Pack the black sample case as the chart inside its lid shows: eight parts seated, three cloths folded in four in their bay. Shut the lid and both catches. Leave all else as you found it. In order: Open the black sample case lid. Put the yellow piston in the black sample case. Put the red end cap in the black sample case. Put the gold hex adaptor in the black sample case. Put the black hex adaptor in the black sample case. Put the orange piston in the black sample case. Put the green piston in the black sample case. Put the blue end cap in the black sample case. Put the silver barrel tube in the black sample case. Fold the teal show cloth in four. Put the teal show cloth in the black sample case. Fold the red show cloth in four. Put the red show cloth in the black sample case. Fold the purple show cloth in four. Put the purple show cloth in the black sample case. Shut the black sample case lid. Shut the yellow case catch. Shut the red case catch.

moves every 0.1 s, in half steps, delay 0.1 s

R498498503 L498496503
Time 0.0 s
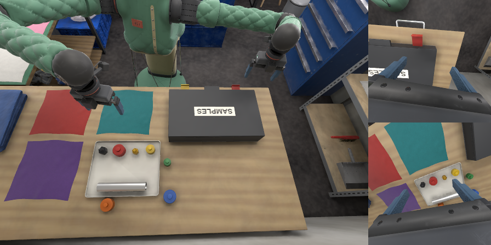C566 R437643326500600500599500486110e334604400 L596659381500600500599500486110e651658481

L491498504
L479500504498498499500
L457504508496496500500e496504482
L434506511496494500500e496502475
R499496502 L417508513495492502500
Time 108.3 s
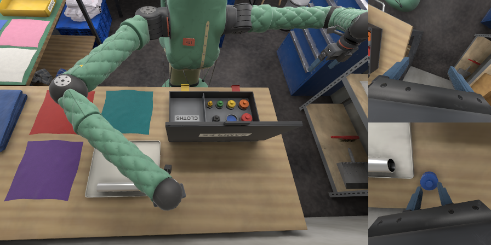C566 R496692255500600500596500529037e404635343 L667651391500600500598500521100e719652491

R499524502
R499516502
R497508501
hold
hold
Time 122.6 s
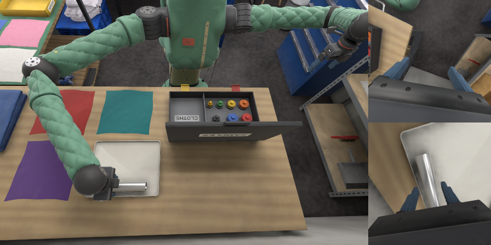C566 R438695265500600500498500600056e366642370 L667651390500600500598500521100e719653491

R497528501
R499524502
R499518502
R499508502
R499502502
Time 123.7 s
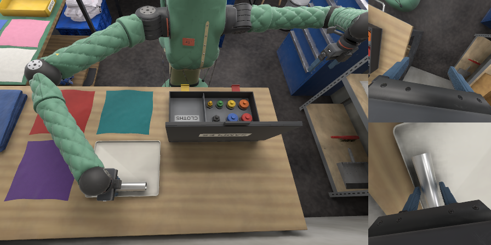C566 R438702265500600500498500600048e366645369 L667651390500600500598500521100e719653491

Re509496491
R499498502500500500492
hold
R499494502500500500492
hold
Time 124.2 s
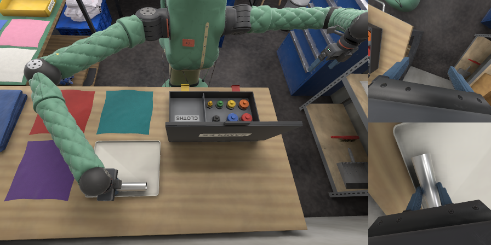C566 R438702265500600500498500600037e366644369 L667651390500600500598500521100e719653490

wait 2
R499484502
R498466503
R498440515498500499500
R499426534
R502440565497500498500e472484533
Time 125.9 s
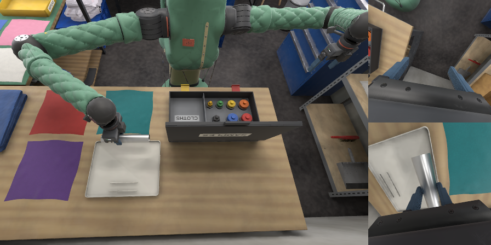C566 R441682315500600490498510599037e344643401 L667651390500600500598500521100e719653490

R518484602496500500500
R541486590496500500500
R564490577496500500500
R589492550496500500500
R600494526496500500500e542470418
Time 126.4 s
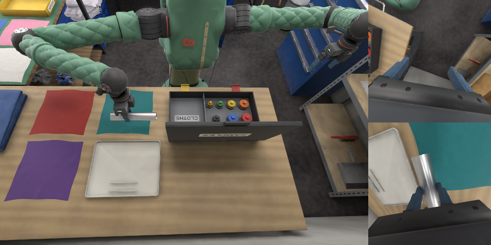C566 R449679340500599485498515599037e340643409 L667651391500600500598500521100e719653490

R607496510495498497500e558462404
R606496502495498497500
R609498502494500499500
R605498501494500499500
R605496501494500499500e587468402
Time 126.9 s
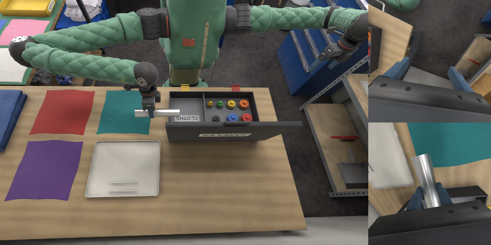C566 R476679343500598480498520598037e354634385 L667651390500600500598500521100e719653490

R606496500e592468405
R607496501494500499500e598470408
R607498501494500499500e603480411
R607498501494498499500e603478418
R605498501495498497500e607480427
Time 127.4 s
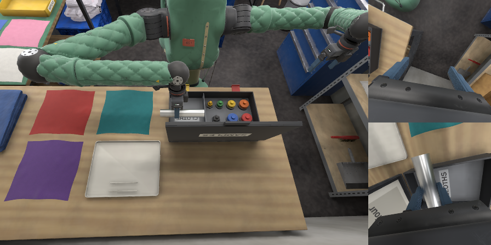C566 R504679343500597476498524597037e378626361 L667651390500600500598500521100e719653490

R603496500494500499500e609480433
R605496501494500499500e614484436
R606496500494500499500e615484443
R607496501494500499500e619486448
R603496500494500499500e614488456
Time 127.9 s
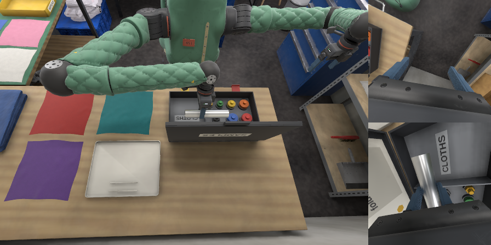C566 R533679342500596471498529596037e407620345 L667651390500600500598500521100e719653490

R604496499495500497500e616492462
R602502493495500497500e613496467
R592510483494500499500
R565530461
R531548441
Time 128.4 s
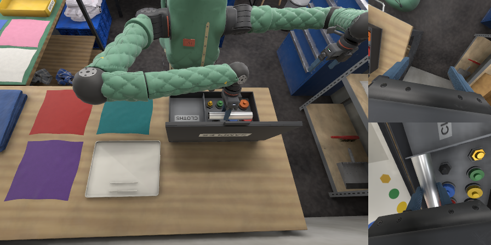C566 R560680341500594467498533594037e436617336 L667651390500600500598500521100e719653490

R505558446
R496554466
R495542484
R498526492e509514496
R499510497e508506498
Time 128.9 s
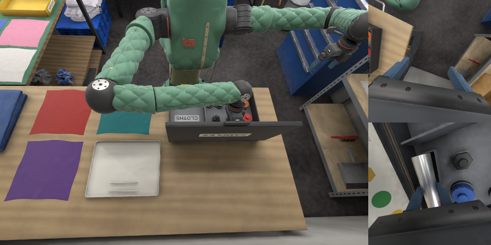C566 R564693330501594466498534594037e439627333 L667651390500600500598500521100e719653490

hold
hold
hold
R495498502
R495500502
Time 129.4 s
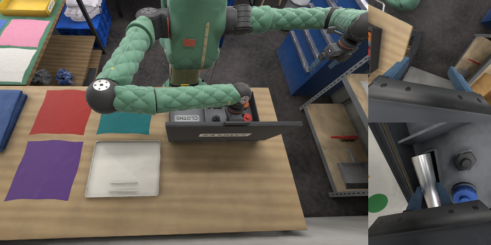C566 R564695329501594466498534594037e439627333 L667651390500600500598500521100e719653490

R496504503
R498508503
R499508502
R497506501
R497504501
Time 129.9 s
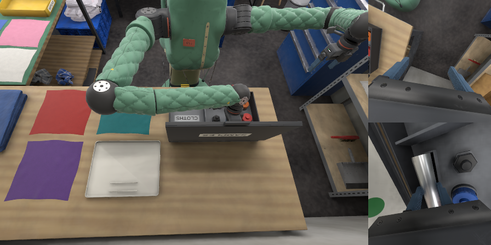C566 R564697329501594466498534594037e439628332 L667651390500600500598500521100e719653490

R497502501
hold
R499498502
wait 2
R499498502500500500510
R499498502500500500506
hold
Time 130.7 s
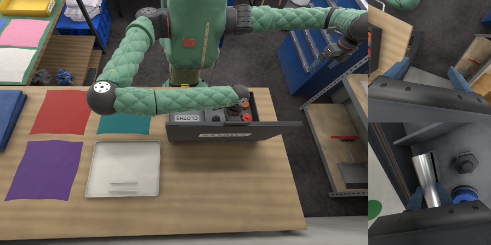C566 R564698329500594466498534594037e439629332 L667651390500600500598500521100e719653490

hold
hold
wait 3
R497484505498500499503
R498468512
R499442527503500499500
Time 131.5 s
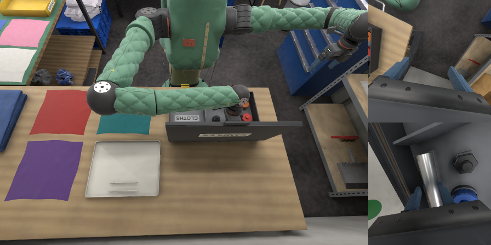C566 R564698330501594466498534594043e439628332 L667651390500600500598500521100e719653490

R502424542507500499500
R505418560516500500500e510464506
R508426576524500502500
R511432586530500501500
R511438586532502500500
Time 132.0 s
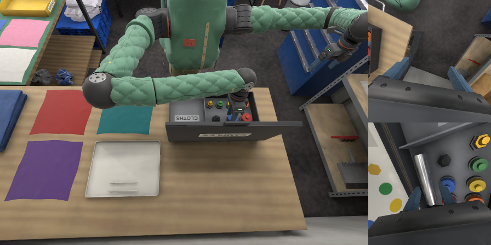C566 R565681342501597475498525597046e440620334 L667651391500600500598500521100e719653490

R510448577530502501500
R509458562525500500500
R505470544518500501500
R501480526512500500500
R500490512
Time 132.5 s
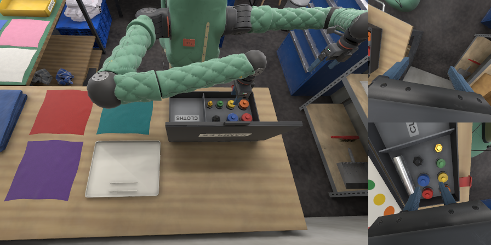C566 R567669359500600498498502600046e444619334 L667651390500600500598500521100e719653490

hold
hold
hold
B499498500
B497492499
R496496503 B494484498
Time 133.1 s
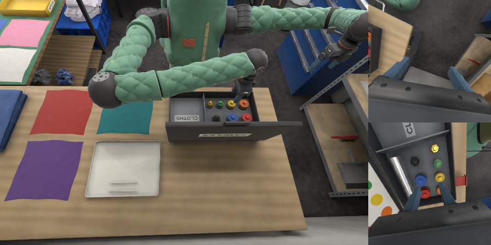C566 R568668360500600500498500600046e444619334 L667652390500600500598500521100e719653490

Re509496500 B490475496
B487467495
B484458494
B481452493
B478445492
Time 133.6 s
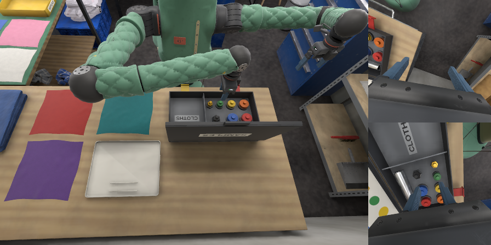C566 R551667363500600500500500600046e427618339 L650651392500600500598500520100e704652490

B476440491
B475436490
B474435490
B473433490
B473432490
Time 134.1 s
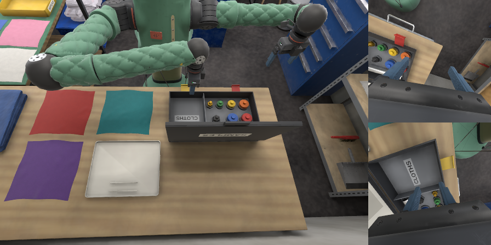C566 R514667371500600500503500600046e390618351 L615651397500600500599500517100e672652493

B474434490
B475437490
B476440491
B478444492
B480450492
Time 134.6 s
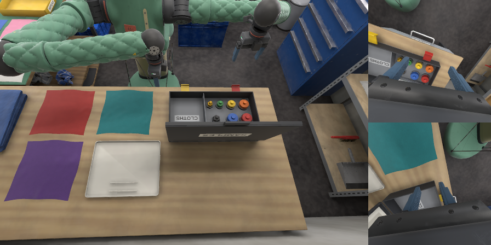C566 R475668381500600500507500600046e351618365 L577651403500600500599500513100e637653498

B483458493
B486464495
B489472496
B493482497
B496491499
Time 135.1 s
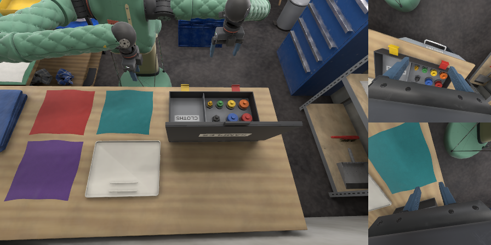C566 R451668388500600500509500600046e326618374 L553651408500600500599500511100e615653501

hold
hold
hold
hold
R494496503
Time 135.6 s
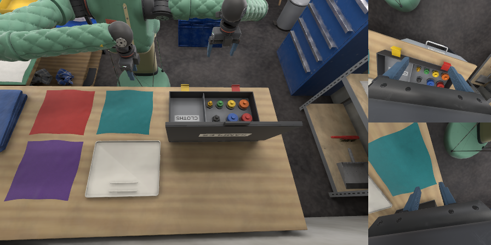C566 R449668389500600500509500600046e324618376 L551652408500600500599500511100e613653502

hold
hold
R487502499
R470508499500498500500
R445516496500496500500
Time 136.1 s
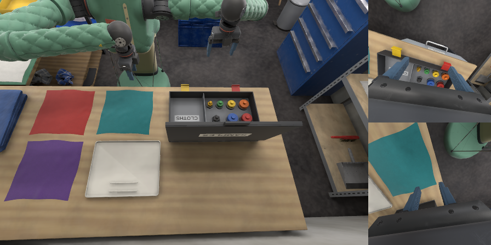C566 R448668389500600500509500600046e322618376 L551652408500600500599500511100e613653502

R426524493500494500500
R414530490500492500500
R410532493500492500500e417532525
R411530491500492500500e417532529
R411532491500492500500e415536533
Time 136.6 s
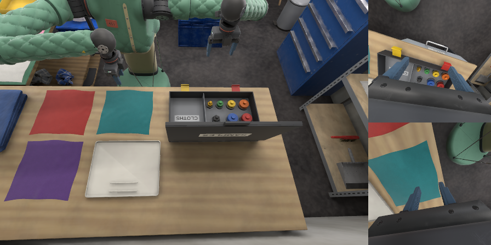C566 R430675386500600500503500600046e304625380 L550651408500600500599500511100e613653502

R414540493500494500500e424540533
R425544495499496502500e435534530
R445550499
R466548504500498500500
R479536504
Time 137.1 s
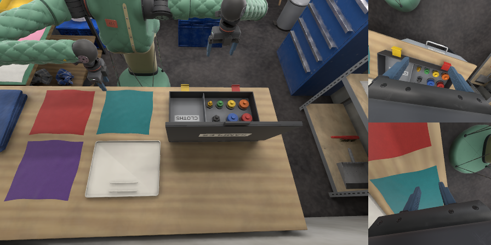C566 R410686384500600500499500600046e284634389 L551651408500600500599500511100e613653502

R487522502
hold
hold
hold
hold
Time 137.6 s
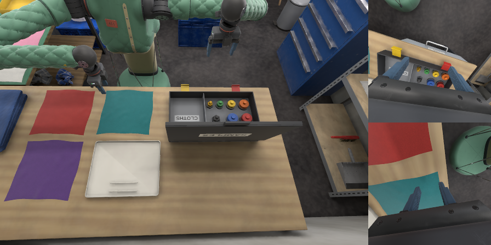C566 R408692385500600500498500600046e281637390 L551651408500600500599500511100e613653502

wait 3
L499498502
L499500502
L499500502499502502500
L499500502
L499500502
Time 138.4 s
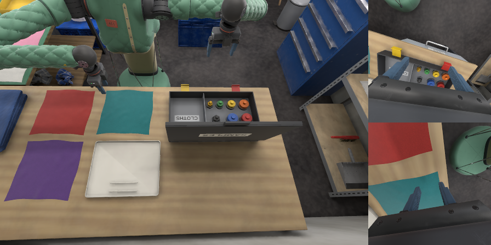C566 R408692385500600500498500600046e282637390 L551652408499600500599501510100e613653502

L499500502
L499502502499500502500
L499502502499502502500
L499502502499502502500
L500504500499502502500
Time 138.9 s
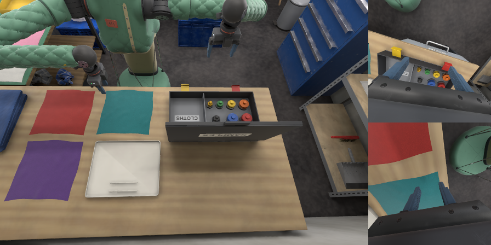C566 R408692385500600500498500600046e282637390 L551653408498600499600502509100e613655503

Re505506496 L500504500499502502500e499512497
L500504500499502502500
L497504501498502503500
L497508501498502503500
L498508499498504503500
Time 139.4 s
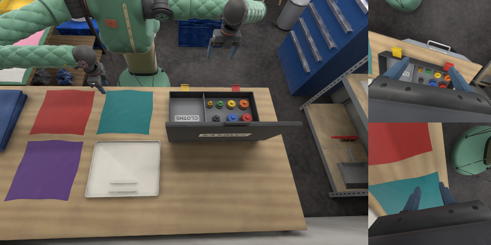C566 R408692385500600500498500600046e282638390 L551655408496600498600505508100e613657503

L498506499e499512497
L498506499498504503500e498514495
L497506498498504503500e498510495
R499498502 L497508496498504503500e499508497
L495510497498504503500e498510495
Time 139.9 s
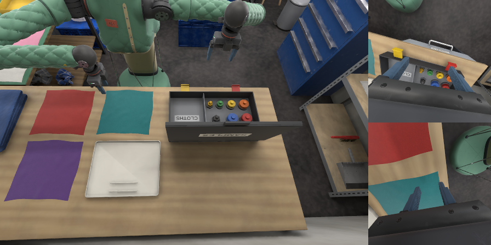C566 R408692385500600500498500600046e282638390 L551658407493600497600507504100e613661504

L495510497498504503500e498510495
L494510494498504503500e500514496
L492512493498506503500e499514493
L492510493497506505500e498512492
L490510494497506505500e498512492
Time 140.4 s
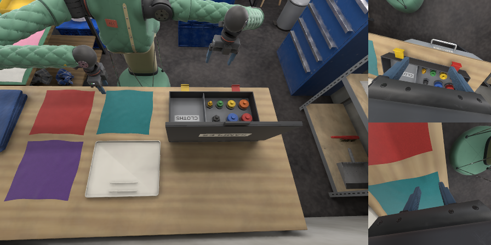C566 R408692385500600500498500600046e282638390 L550662405489599496599511500100e612666503

L490510494497506505500e497514489
L489510491496506503500e498514487
L487512490495508504500e499516490
L485510489497508505500e497512485
L484510488497508505500e496510482
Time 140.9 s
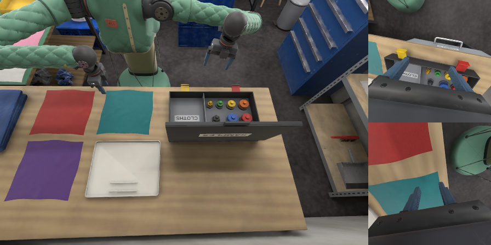C566 R408692385500600500498500600046e282638390 L548665402485599494599515493100e612671500

L482510487495508504500e497512485
L482512487495508504500e497514485
L480508487495510504500e495512476
L477508485498510503500e498512476
L476508486498510503500e495510472
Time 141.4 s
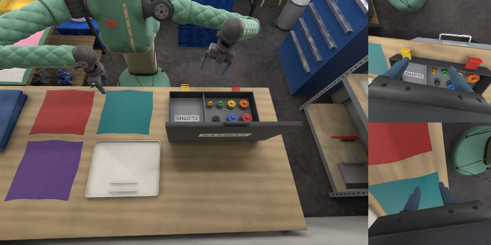C566 R408692385500600500498500600046e282638390 L543669398480598492597519485100e611677496

L474508485495510504500e497510480
L472508484495512504500e496512475
L472506484495512504500e496510475
L470504483495512504500e495510472
L469504482495512502500e494510467
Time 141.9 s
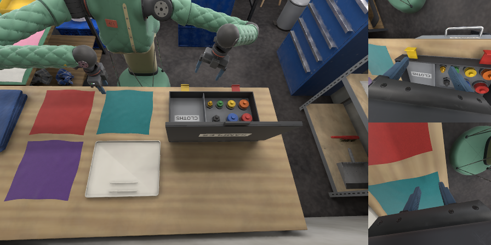C566 R408692385500600500498500600046e282638390 L537671393476597492594521474100e610680489

L465504480495512502500
L465502480496512503500
L464502482496512503500e490514457
L464500482495514502500e493510464
L461498483495514502500e490508457
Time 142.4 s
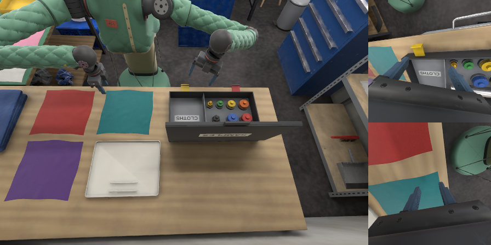C566 R408692385500600500498500600046e282638390 L528673388473596491590522463100e608682481

L461498483495514502500e490508460
L459498484495514502500e488508456
L456498484495516502500e485506453
L452500487496518500500e485506450
L449500489496520500500e485502450
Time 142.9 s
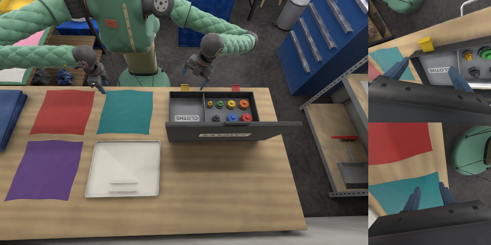C566 R408692385500600500498500600046e282638390 L517673383471595491584521450100e606682471

L445500492496522500500e489498455
L444500494496522500500e487498454
L443500495496522500500e485496453
L447498496496522500500e484494454
L446498497496522500500e483490453
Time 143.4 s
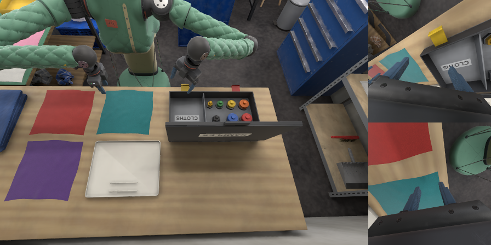C566 R408692385500600500498500600046e282638390 L504674380471595493573518434100e603680460

L446498497497522498500e484488452
L450498499497520498500e485484457
L450498499497520498500e483482456
L451496502497520496500e485480457
L454496504497520496500e484480459
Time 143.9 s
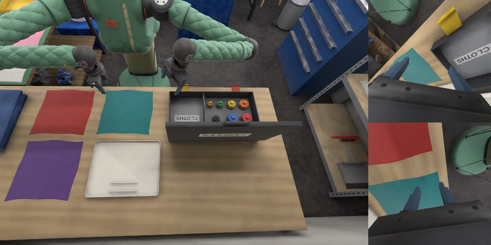C566 R408692385500600500498500600046e282637390 L491675379471596496559514421100e599675449

L457496503497520496500e485478462
L459498504497518496500e481478460
L460498505496518495500e482476462
L460498505497518494500e484472463
L463496504497518494500e485468466
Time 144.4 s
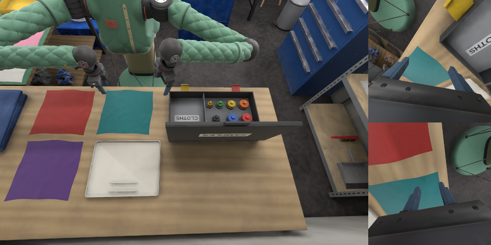C566 R408692385500600500498500600046e282638390 L480675380475597498545510411100e595669439

L467498506498516495500e484470468
L468500507498516495500e486474472
L471498507497516494500e485466473
L473498508497514494500e488464477
Re501508498 L476500510498514495500e486470476
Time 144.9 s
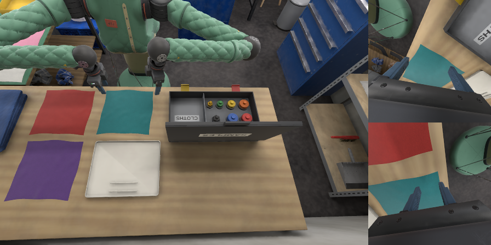C566 R408692385500600500498500600046e282637390 L472675381480598500532506405100e592659432

L477500508498514495500e484474475
Re501506498 L479498504498512495500e485470478
L481498505498512495500e486470481
L484498507498512492500e487472481
L484498507498510492500e487472481
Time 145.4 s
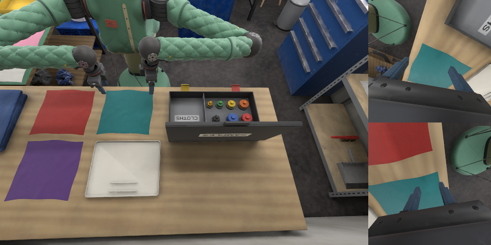C566 R408692385500600500498500600046e282638390 L467676382486599501520504402100e589650427

L486500508499510493500e486472483
L487500507498510495500e489474487
L490500506498508495500e490472490
L490498506498508495500e488472489
L492498507498508495500e488478489
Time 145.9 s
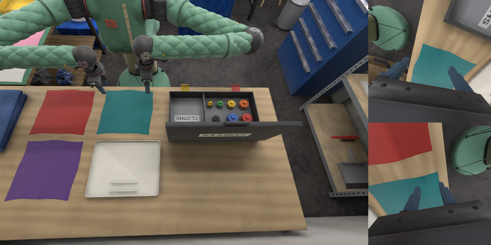C566 R408692385500600500498500600046e282637390 L464677383492600500513501401100e586642424

L493500505500506496500e491482491
L495500504500506496500e489478491
L495498504498506495500
L495498504498506495500e491486491
L495498504500504496500e489482491
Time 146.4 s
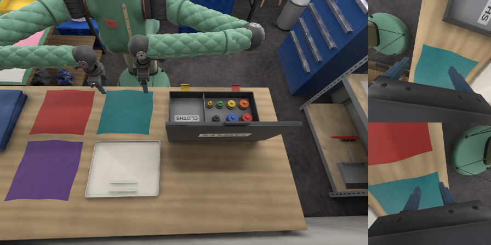C566 R408692385500600500498500600046e282637390 L463677384496600500506500400100e584635423

L497498505499504497500e491484495
L498498503499504497500e496492495
L498498503e494494494
L496498503499502497500e492490493
L496498503499502497500
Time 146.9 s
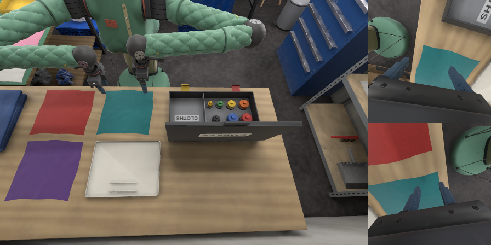C566 R408692385500600500498500600046e282637390 L463678385498600500503500400100e583631422

hold
hold
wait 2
R499504502 L498508503501502498496
R499510502 L498524503
R499522502 L499548502500500500500e501524494
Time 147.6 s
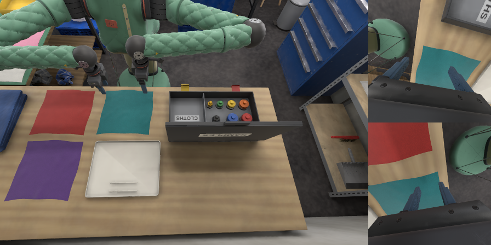C566 R408693385500600500498500600046e282638390 L463679385500600500502500400100e582630422

R499530502 L499564502500498500496e504532493
R498536503 L501576503e500536491
R498538503 L501576503498500499496
R499532502 L500566504
R499524502 L498552503499500502496
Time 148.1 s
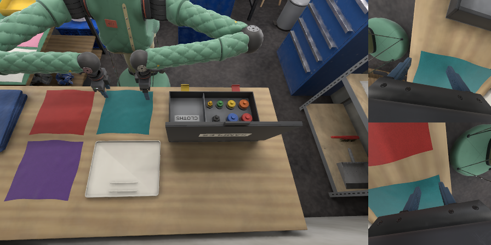C566 R408702385500600500498500600046e282642389 L463698385500600500502500400088e583637421

R499514502 L499534502500500500500
R499510502 L499522502500500500496
R499508502e501506498 L497512501
R497508501e503504499 L497508501500500500496
R497506501 L499506502
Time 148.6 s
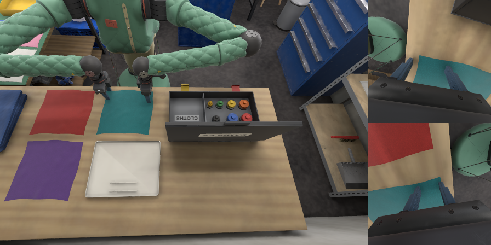C566 R408706385500600500498500600046e282645389 L463705385500600500502500400076e583642420

R499506502 L499506502498500499496
R499502502500500500497
L497500501500500500496
hold
L499500502500500500496
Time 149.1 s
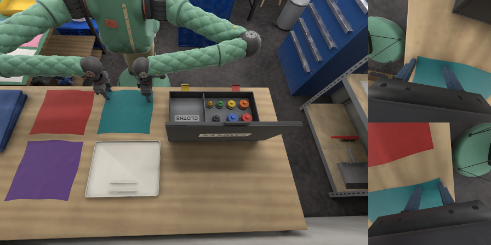C566 R408706385500600500498500600043e282645389 L463707385500600500502500400068e583643420

hold
L498500503502500501496
hold
R499502502500500500503 L498500503501500498496
hold
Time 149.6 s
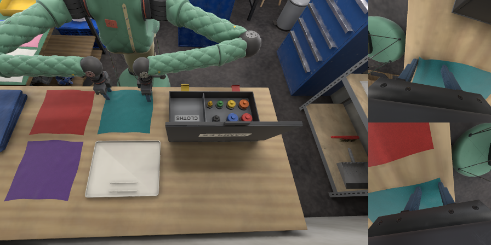C566 R408706385500600500498500600043e282645389 L463707385500600500502500400056e583643420

L499500502502500501496
R499502502500500500497 L499500502502500501500
L499500502502500501496
hold
L498500503500500500496
